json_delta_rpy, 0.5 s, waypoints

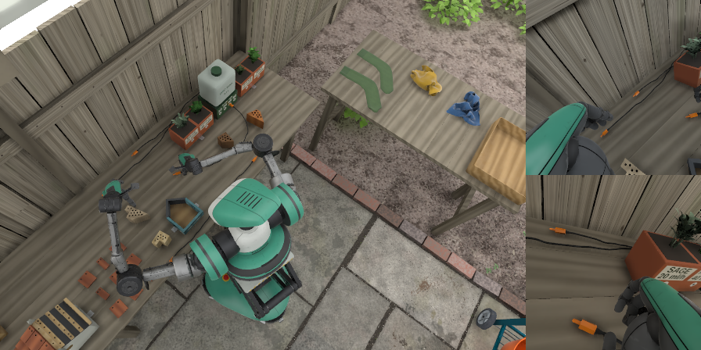R 594 53 41, 7 22 -97, 96 -28 1, 17, tips 17 24 106, 17 69 108, 7 44 74, -10 41 66, -22 39 60. L 490 337 307, -1 -23 -97, -100 1 1, 96, tips 15 12 123, 21 -106 124, 4 -106 125, -13 -107 122, -28 -104 102. Base. Camera -208 286 1678, 29 -31 -91, -59 -80 8

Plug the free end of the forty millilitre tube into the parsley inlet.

{"right": {"position": {"x": 1.7, "y": 24.0, "z": -46.7}, "rotation": {"roll": 0.7, "pitch": 0.8, "yaw": 2.0}, "thumb": {"thumb_x": 0.2, "thumb_y": 0.0, "thumb_z": -0.3}, "index": {"index_x": -0.1, "index_y": -0.1, "index_z": 0.0}, "middle": {"middle_x": 0.0, "middle_y": 0.0, "middle_z": 0.1}, "ring": {"ring_x": 0.0, "ring_y": 0.0, "ring_z": 0.1}, "little": {"little_x": 0.4, "little_y": 0.1, "little_z": -0.6}}, "left": {"position": {"x": -0.1, "y": -0.2, "z": 0.1}}}
